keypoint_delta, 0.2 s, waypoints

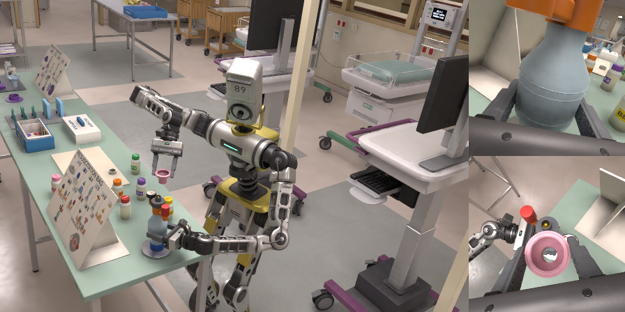R -178 854 1443, -6 79 -62, -100 0 10, 56. L -190 1065 1385, -89 8 45, 45 0 89, 70. Base. Camera 1159, 5 46 88, 100 -10 0

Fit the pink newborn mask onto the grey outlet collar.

R498504481490500501510500499 L500500500496500491505500508 B500500500
